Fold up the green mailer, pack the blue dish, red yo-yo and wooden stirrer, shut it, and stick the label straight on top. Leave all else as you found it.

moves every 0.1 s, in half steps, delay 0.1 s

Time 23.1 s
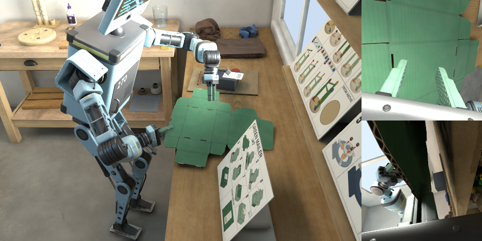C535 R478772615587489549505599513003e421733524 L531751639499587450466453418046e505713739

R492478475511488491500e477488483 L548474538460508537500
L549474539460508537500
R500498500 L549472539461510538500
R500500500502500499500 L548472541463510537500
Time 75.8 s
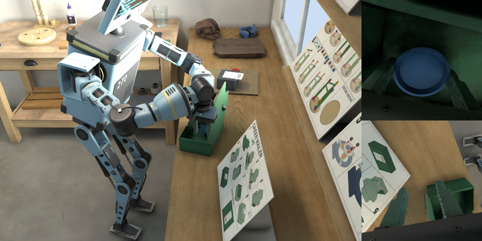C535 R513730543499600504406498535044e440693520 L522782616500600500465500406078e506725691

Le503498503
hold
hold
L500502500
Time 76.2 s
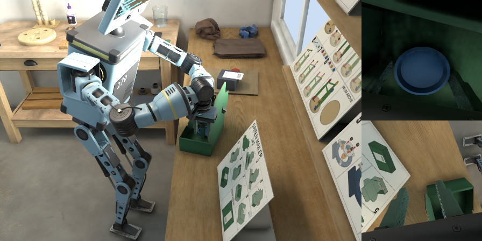C535 R512730543499600504406498535044e440693520 L522785616500600500465500406088e506726691

hold
hold
hold
L497444503
L494390508500500500492
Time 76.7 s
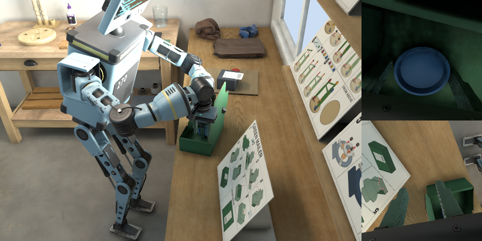C535 R512730543499600504406498535044e440693520 L522785616500600500465500406088e506726691

L498378523
L504398544500498500500e524456540
L521436580500496497500
L534476611499496496500
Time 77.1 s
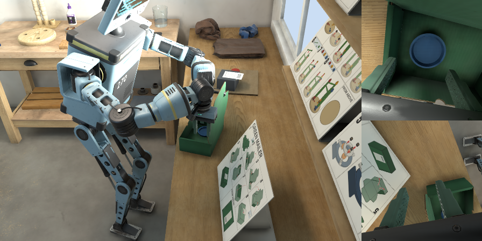C535 R512730543499600504406498535044e440693520 L522762621501600499466500406080e511717697

L537498626499496496500
L538498625499496496500
L538496622499494496500
L538498622499494496500e474476611
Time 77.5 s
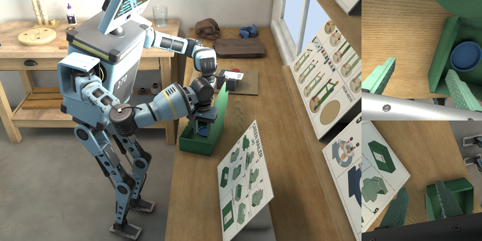C535 R513730543499600504406498535044e440693520 L529758647505600498469500405080e510715722

L541500622499496496500
L544500623499496496500
L547502620499496496500
L547504617500496497500
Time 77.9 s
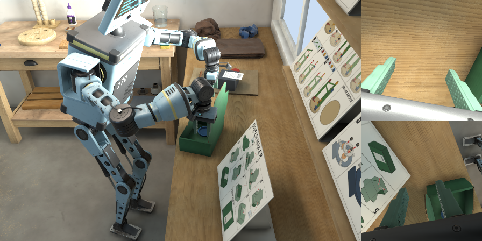C535 R512730543499600504406498535044e440693520 L538758675509600497472500404080e502710746

L549506619500496497500
L550506618499496496500
L550506618499496496500e460466552
L551506619500496494500
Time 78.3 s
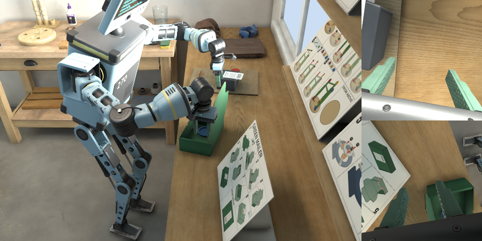C535 R512730543499600504406498535044e440693520 L547759698511599497475500403080e492705761

L550506620500496494500
L549506619499496496500
L550506618499496496500
L550506618498496494500
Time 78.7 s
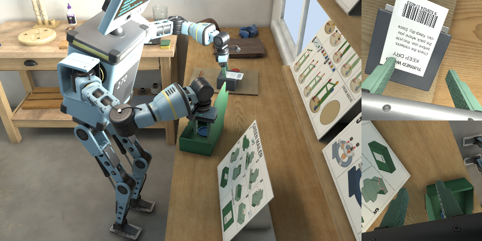C535 R512730543499600504406498535044e440693520 L559760728515599497478500403080e485699769

L551506619498496494500
L551506619500496494500
L548506612500496494500
L546504603500496494500
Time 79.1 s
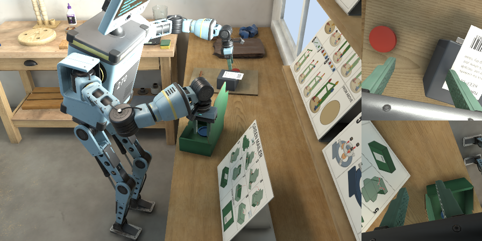C535 R512730543499600504406498535044e440693520 L570761755518598496480500402080e484699769

L533502569
L515502527
L504500502
hold
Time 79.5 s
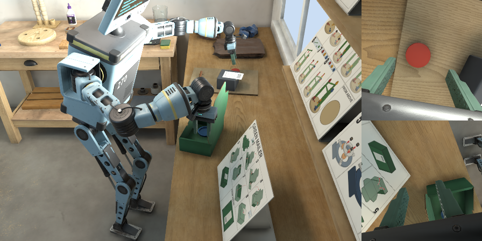C535 R513730543499600504406498535044e440693520 L576762770520598496482499402080e488701765

hold
hold
L512548505e519514479
L522594510
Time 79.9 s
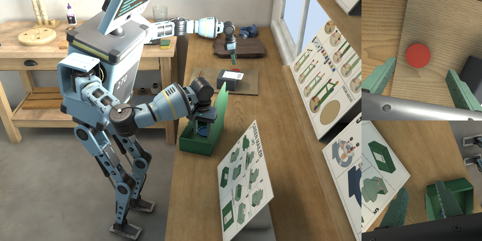C535 R512730543499600504406498535044e440693520 L576762770521598496482500402080e488701765

L517598504
L506578500500500500467
L500542500
hold
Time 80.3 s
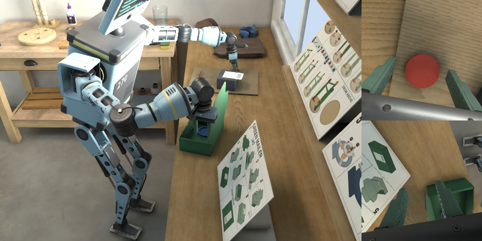C535 R513730543499600504406498535044e440693520 L579779772520598496482500402080e495709756

L499504498
hold
hold
L502504499500500500492
hold
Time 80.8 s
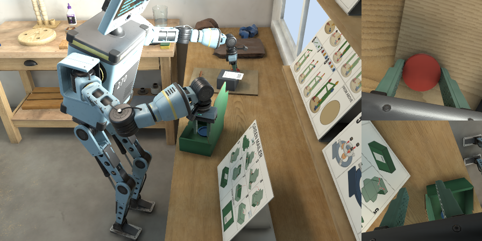C535 R512730543499600504406498535044e440693520 L579782772521598497482500402054e495710756

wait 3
L502448499
L498396494
L485384476
L474404448498502501500
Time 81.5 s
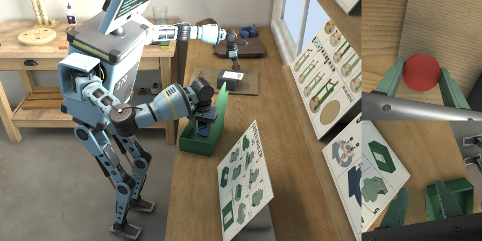C535 R513730543499600504406498535044e440693520 L579771771521598497482501402054e492705761

L464442418498504501500
L453478393498504501500e471478530
L445498384500504503500e480482520
L444498382498504501500e488492510
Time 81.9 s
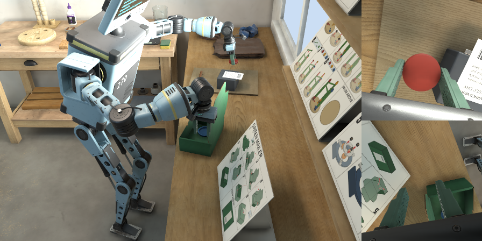C535 R512730543499600504406498535044e440693520 L572757754521598496480501402054e485698769

L446500381498504501500
L447502382498504501500
L449502381498506501500
L447500379
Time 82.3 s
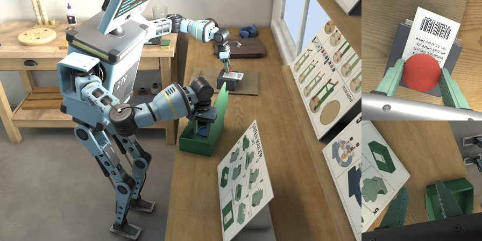C535 R512730543499600504406498535044e440693520 L560757728521598496477500403054e483698770

L446500381500504500500
L447500382500506500500e534524463
L448500384e540524455
L448498384498504501500e543528445
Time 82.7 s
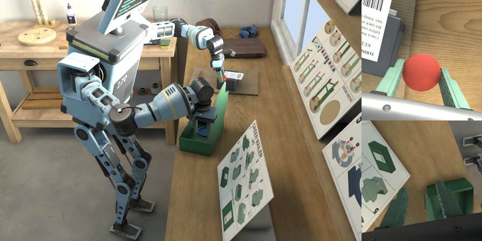C535 R512730543499600504406498535044e440693520 L549757702521598495474500404054e489703764

L450500382498504501500e545532435
L453498383500504500500
L454500381500504500500
L457498379500504500500
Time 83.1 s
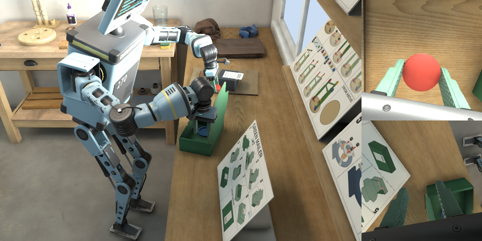C535 R512730543499600504406498535044e440693520 L538757675520598494471500404054e499710750

L460500379500504500500
L461500381e533518391
L463500379500502500500e526512386
L463498376500504500500e519512381
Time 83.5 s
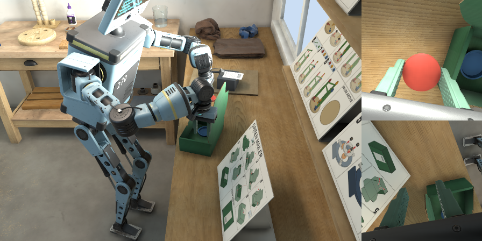C535 R512730543499600504406498535044e440693520 L530757648520598494469500405054e508716727

L462500378e509510382
L463500379499502498500e501504381
L462498378497504500500e491498382
L463504379e482498384
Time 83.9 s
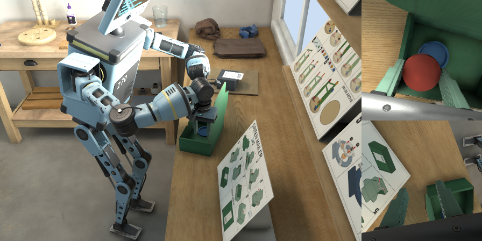C535 R513730543499600504406498535044e440693520 L522757621520598493467500406054e511717700

L471526396
L478560416499502498500
L494592450
L506612482
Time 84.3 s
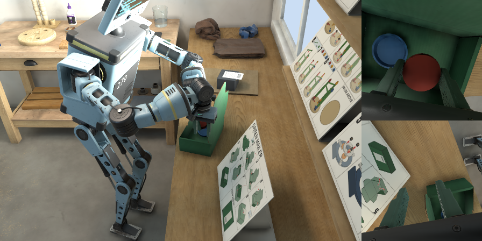C535 R512730543499600504406498535044e440693520 L516764597519598493465500406054e506719677

L509596498498500501500
L504564502498500501511e488520502
L501530502
hold
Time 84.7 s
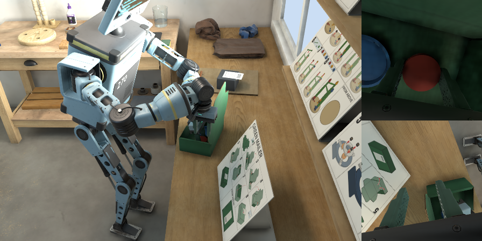C535 R513730543499600504406498535044e440693520 L516783595519598493465500406055e501726675

hold
L501502502
L501502502
hold
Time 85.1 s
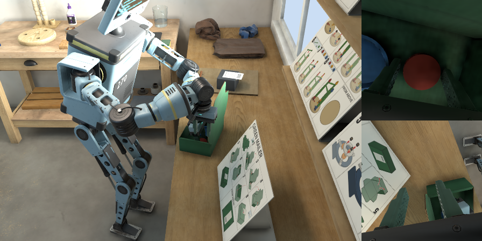C535 R512730543499600504406498535044e440693520 L516784595519598492465499406065e501727676

hold
L497446503
L492394506502500499475
L493382522502504499500
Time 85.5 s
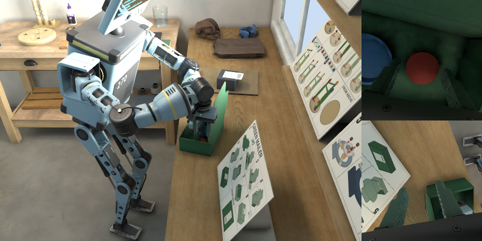C535 R513730543499600504406498535044e440693520 L516780595519598492465499406065e502725676

L494400545503510500500e534460537
L501440581504520502500e535474575
L507482613505530503500e528494610
L508500627505532503500e518500626
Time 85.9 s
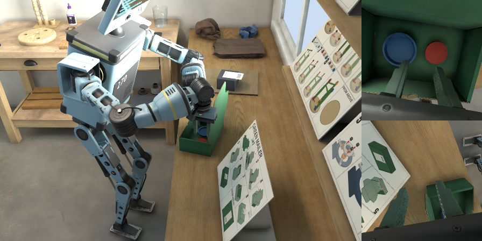C535 R512730543499600504406498535044e440693520 L515759608519598492455501411040e509718685

L505504630505532503500e510496628
L504504628505532503500
L505504627505532503500
L507502628505534503500
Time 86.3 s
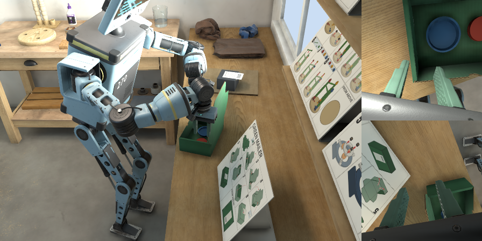C535 R512730543499600504406498535044e440693520 L516760636515599491435503424040e511717713

L507504628507534505500
L505504627505532503500
L504504625505532503500
L507502625505532503500e443452612
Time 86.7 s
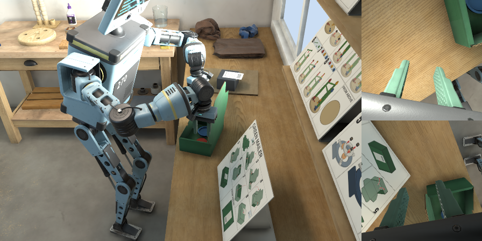C535 R513730543499600504406498535044e440693520 L517760665510599492418504443040e503712742

L507504625505532503500e435446605
L507504625505532503500
L507504625505532503500
L507502625504532502500
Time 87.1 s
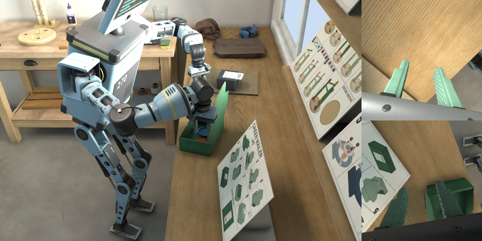C535 R512730543499600504406498535044e440693520 L519761693506600494406503465040e489701765

L507502625504532502500
L509502624504532502500
L509504624505532503500
L507504625505532503500
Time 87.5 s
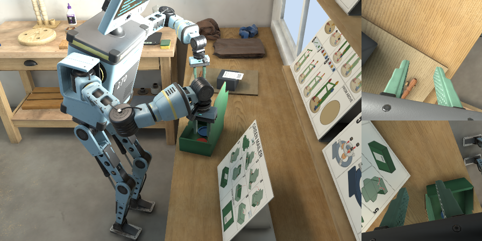C535 R512730543499600504406498535044e440693520 L519761717503600495401503486040e471689778

L507504625504532502500
L510502626504532502500
L508502617506530500500e464478510
L504502573503520500500
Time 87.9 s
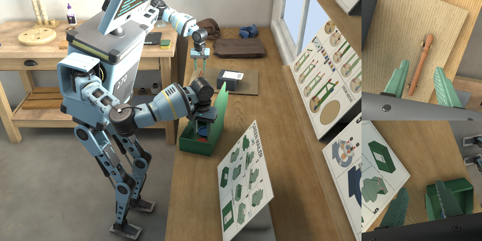C535 R512730543499600504406498535044e440693520 L521762749500600499401500513040e459680783

hold
hold
hold
L500500500
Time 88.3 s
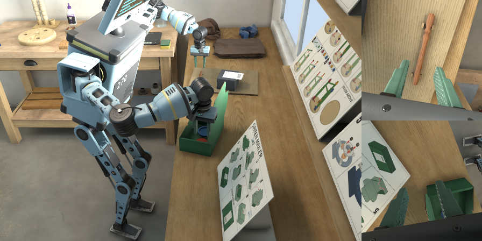C535 R512730543499600504406498535044e440693520 L521762755500600500402500519040e456679784

hold
L500526500
L498574501
L498598504
L498590501
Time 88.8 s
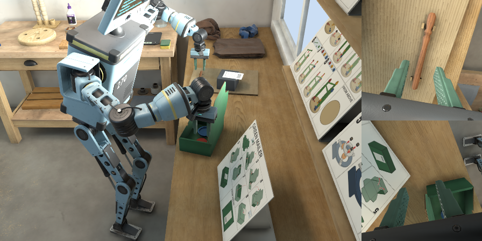C535 R512730543499600504406498535044e440693520 L521769755500600500402500519040e459680783

L498560501500500500467
L497526500
L500504500
hold
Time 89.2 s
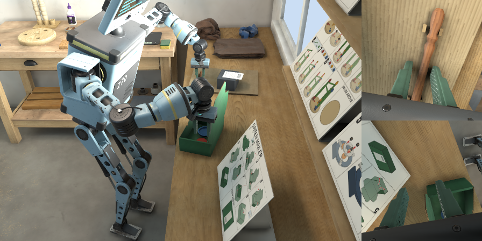C535 R513730543499600504406498535044e440693520 L521783755500600500402500519029e463685782

hold
hold
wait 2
L498448501
L499394496
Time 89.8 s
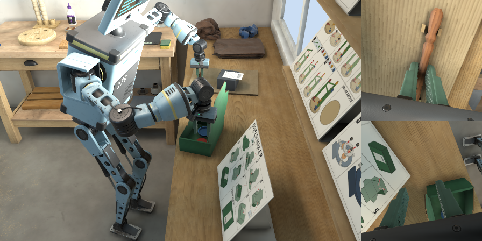C535 R512730543499600504406498535044e440693520 L521783755500600500402500519014e463685782

L497380471
L492400441500502500500
L489440410500504500500
L485478384501504502500
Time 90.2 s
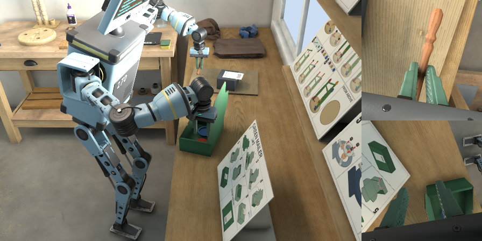C535 R512730543499600504406498535044e440693520 L520760749500600500402500519014e457678784

L485496371501504502500
L485498371500504500500
L483498372500506500500
L483498372e585558446
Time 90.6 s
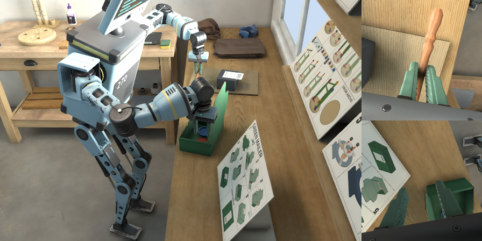C535 R513730543499600504406498535044e440693520 L517757722500600501403500522014e469687780

L485500371498504501500e587554436
L486500373497506500500e587554420
L483502372500504500500e585552409
L483498372500504500500e581550394
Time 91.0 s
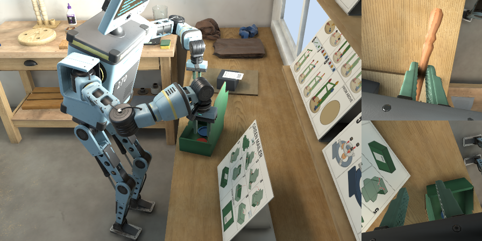C535 R512730543499600504406498535044e440693520 L514757697500600500403500525014e488700765

L486498373500504500500e571544387
L485500374500504500500
L485498371499506498500
L483500372
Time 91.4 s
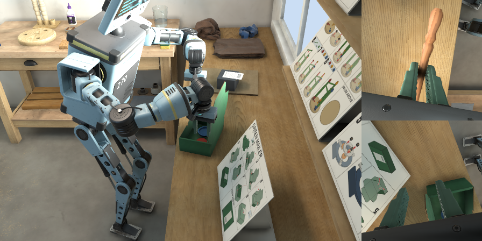C535 R513730543499600504406498535044e440693520 L511757665500600500404500528014e505710740

L483500372500504500500
L485500371500504500500
L485500371499504498500
L486504375497504500500e500496379
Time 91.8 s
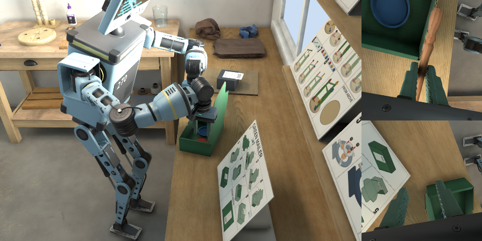C535 R512730543499600504406498535044e440693520 L508757636499600501405499532014e512714711

L486532394497504500500
L489564420497504500500
L495598454
L501614486
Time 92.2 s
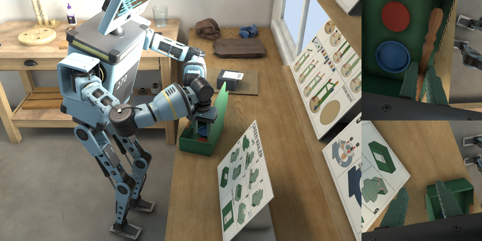C535 R512730543499600504406498535044e440693520 L505764612499600501406499535014e510717688

L501596502
L501560504499500498510
L500528503500500500508
hold
